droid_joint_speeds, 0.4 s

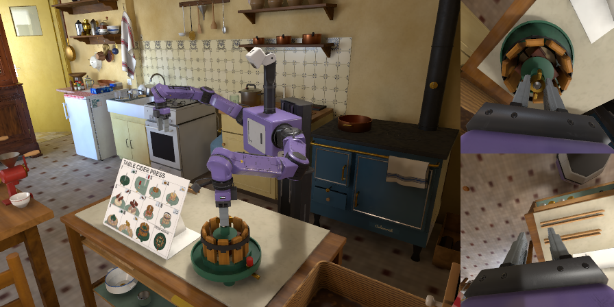R joints 128 51 67 82 -25 -125 45, 541 -330 285, 0 0 -100, -45 89 0, 44. L joints 83 64 120 61 -51 -140 -155, 536 557 195, 0 0 -100, -38 -93 0, 29. Torso joints 662. Base. Camera 874 1464 794, -35 -87 -35, -92 39 -4

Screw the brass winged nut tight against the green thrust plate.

[0.00, 0.00, 0.00, 0.00, 0.00, 0.00, 0.00, 0.54, 0.00, 0.00, 0.00, 0.00, 0.00, 0.00, -0.01, 0.28, 0.000, 0.000, 0.000, 0.000]
